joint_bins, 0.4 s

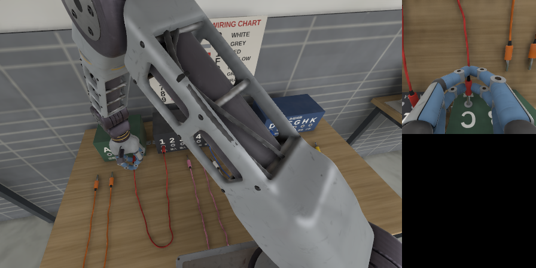R joints -39 49 99 0 32 -52, 693 365 47, 0 0 -100, -2 100 0, 0, tips 19 -3 146, 18 6 148, -18 10 145, -18 -13 145. Torso joints 486. Base. Head -10 47. Camera 251 176 637, 67 -12 -73, -17 -99 0

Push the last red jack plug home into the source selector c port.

130 129 123 128 132 126 0 128 128 128 128 128 128 128 128 128 128 128 128 128 128 128 128 128 128
